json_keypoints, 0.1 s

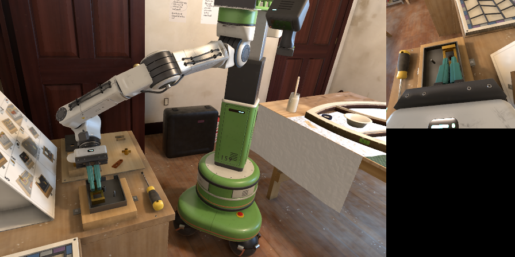R 851 -252 60, 57 58 -59, 71 -70 0, 7. Base. Camera 1368 221 592, -85 -29 -43, -36 93 8
{"arm": {"points": [783.3, -320.9, 131.1, 841.4, -242.2, 60.2, 860.8, -261.4, 60.1]}, "base": [0.0, 0.0, 0.000]}

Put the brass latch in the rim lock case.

{"arm": {"points": [783.4, -320.9, 127.5, 844.2, -244.8, 56.8, 858.4, -258.9, 56.7]}}
